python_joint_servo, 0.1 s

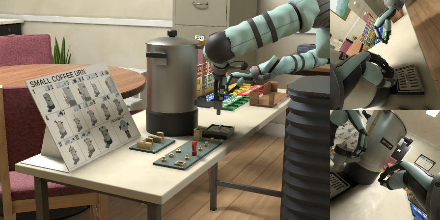R joints 23 45 -53 115 -3 -45 92, 451 -94 132, 39 38 -84, 86 18 48, 0, tips 12 40 103, 21 40 101, 2 41 102. L joints 58 45 -71 109 67 -58 38, 427 43 146, 0 3 -100, -55 84 2, 41, tips 13 -13 105, 20 -66 105, 5 -66 105. Torso joints 309. Base. Camera -286 1744 548, 47 -85 -24, -88 -48 0
right.servo_j([0.397, 0.784, -0.929, 1.999, -0.061, -0.783, 1.602])
right.gripper.move(0.000)
right.move_thumb(0.012, 0.040, 0.103)
right.move_index(0.021, 0.040, 0.101)
right.move_middle(0.002, 0.041, 0.102)
left.servo_j([1.010, 0.785, -1.240, 1.895, 1.168, -1.018, 0.671])
left.gripper.move(0.041)
left.move_thumb(0.013, -0.013, 0.105)
left.move_index(0.020, -0.066, 0.105)
left.move_middle(0.005, -0.066, 0.105)
torso.move(0.309)
base.move(0.000, 0.000, 0.000)

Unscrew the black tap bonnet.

right.move_thumb(0.011, 0.036, 0.104)
right.move_index(0.021, 0.039, 0.101)
right.move_middle(0.001, 0.042, 0.103)
left.servo_j([1.097, 0.788, -1.292, 1.728, 1.699, -0.899, -0.157])
left.gripper.move(0.035)
left.move_thumb(0.013, -0.017, 0.105)
left.move_index(0.020, -0.062, 0.105)
left.move_middle(0.005, -0.062, 0.105)
